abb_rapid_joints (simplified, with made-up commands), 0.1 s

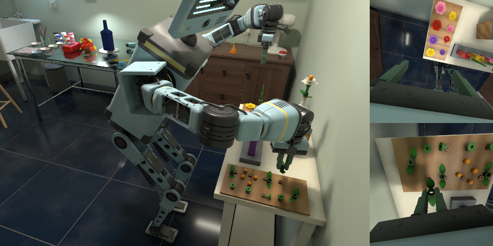R joints 127 39 -105 90 95 -80 129, 564 -227 860, 0 -1 -100, -98 -19 1, 17. L joints 143 60 -83 111 -69 110 -125, 432 304 1079, 0 0 -100, -1 -100 0, 110. Torso joints 364. Base. Camera 429 -973 1479, -25 80 -55, 95 31 1
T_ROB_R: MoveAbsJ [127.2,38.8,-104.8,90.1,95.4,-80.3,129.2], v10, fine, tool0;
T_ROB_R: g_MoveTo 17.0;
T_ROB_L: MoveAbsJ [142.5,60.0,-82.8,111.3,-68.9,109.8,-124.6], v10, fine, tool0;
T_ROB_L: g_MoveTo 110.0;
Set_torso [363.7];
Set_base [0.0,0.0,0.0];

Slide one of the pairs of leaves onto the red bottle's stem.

T_ROB_R: MoveAbsJ [130.6,36.5,-103.0,92.1,98.2,-83.7,127.2], v300, fine, tool0;
T_ROB_R: g_MoveTo 12.2;
T_ROB_L: MoveAbsJ [142.1,60.2,-83.1,111.6,-69.2,109.4,-124.6], v20, fine, tool0;
Set_torso [367.2];
